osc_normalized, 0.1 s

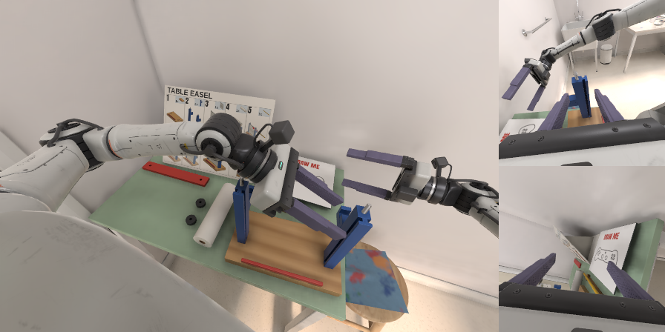R 630 -23 142, 7 98 -18, 18 -19 -96, 128. L 386 -7 226, 20 -82 -53, -97 -23 0, 62. Base. Camera 141 41 544, 62 35 -70, 49 -87 0

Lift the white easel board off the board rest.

[0.016, 0.000, -0.042, 0.012, 0.054, -0.058, -1.00, 0.000, 0.000, 0.000, 0.000, 0.000, 0.000, 0.02, 0.000, 0.000, 0.000]
